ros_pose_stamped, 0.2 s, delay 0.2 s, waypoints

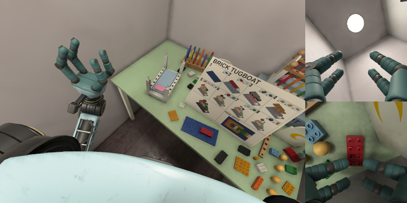R 346 -663 44, 0 1 -100, 56 -83 -1, 19, tips 19 -17 109, 19 18 109, -19 17 109, -19 -17 109. L 294 214 490, 14 -27 95, -2 -96 -27, 46, tips 19 31 131, 19 -31 131, -19 -31 131, -19 31 131. Base. Head 14 59. Camera 117 15 656, 50 13 -86, 25 -97 0
right_pose: {position: {x: 0.3458, y: -0.6627, z: 0.0438}, orientation: {x: -0.955, y: -0.295, z: -0.003, w: 0.005}}
right_gripper: {position: 0.0188}
right_thumb: {thumb_x: 0.0186, thumb_y: -0.0173, thumb_z: 0.1088}
right_index: {index_x: 0.0186, index_y: 0.0176, index_z: 0.1092}
right_middle: {middle_x: -0.0186, middle_y: 0.0172, middle_z: 0.1092}
right_ring: {ring_x: -0.0186, ring_y: -0.0173, ring_z: 0.1091}
left_pose: {position: {x: 0.2939, y: 0.2138, z: 0.4899}, orientation: {x: 0.070, y: -0.138, z: 0.988, w: 0.003}}
left_gripper: {position: 0.0462}
left_thumb: {thumb_x: 0.0186, thumb_y: 0.0309, thumb_z: 0.1312}
left_index: {index_x: 0.0186, index_y: -0.0315, index_z: 0.1305}
left_middle: {middle_x: -0.0186, middle_y: -0.0315, middle_z: 0.1305}
left_ring: {ring_x: -0.0186, ring_y: 0.0309, ring_z: 0.1315}
base: {forward: 0.0000, left: 0.0000, turn_left: 0.000}
head: {pan: 0.248, tilt: 1.031}

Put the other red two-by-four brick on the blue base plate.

right_pose: {position: {x: 0.3460, y: -0.6613, z: 0.0288}, orientation: {x: -0.955, y: -0.298, z: -0.001, w: 0.001}}
right_gripper: {position: 0.0182}
right_thumb: {thumb_x: 0.0186, thumb_y: -0.0173, thumb_z: 0.1084}
right_index: {index_x: 0.0186, index_y: 0.0172, index_z: 0.1083}
right_middle: {middle_x: -0.0186, middle_y: 0.0176, middle_z: 0.1093}
right_ring: {ring_x: -0.0186, ring_y: -0.0177, ring_z: 0.1092}
left_pose: {position: {x: 0.2943, y: 0.2143, z: 0.4899}, orientation: {x: 0.070, y: -0.137, z: 0.988, w: 0.003}}
left_gripper: {position: 0.0463}
left_thumb: {thumb_x: 0.0186, thumb_y: 0.0317, thumb_z: 0.1305}
left_index: {index_x: 0.0186, index_y: -0.0318, index_z: 0.1306}
left_middle: {middle_x: -0.0186, middle_y: -0.0318, middle_z: 0.1306}
left_ring: {ring_x: -0.0186, ring_y: 0.0308, ring_z: 0.1315}
